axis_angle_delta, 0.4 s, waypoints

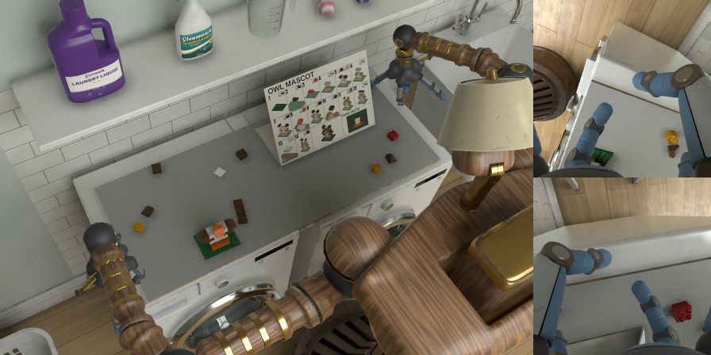R 704 -533 65, -19 -15 -97, -62 79 0, 44, tips 0 -32 179, 146 0 157, 0 32 178, -146 0 157. L 476 713 121, 0 0 -100, 36 93 0, 44, tips 0 32 178, 146 0 158, 0 -32 179, -146 0 157. Base. Camera -266 742 1674, 46 -32 -83, -50 -86 5

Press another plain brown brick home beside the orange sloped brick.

right position: 0.4 0.2 0.9; rotation: 0.67 0.74 0.02 0.2; gripper: 4.4; thumb: 0.0 0.1 0.0; middle: 0.0 0.0 0.0; ring: 0.0 0.0 0.0
left position: 0.0 0.0 0.0; index: -0.1 0.0 0.0; middle: 0.0 0.0 0.0; ring: 0.1 0.0 0.1
base: 0.0 0.0 0.0
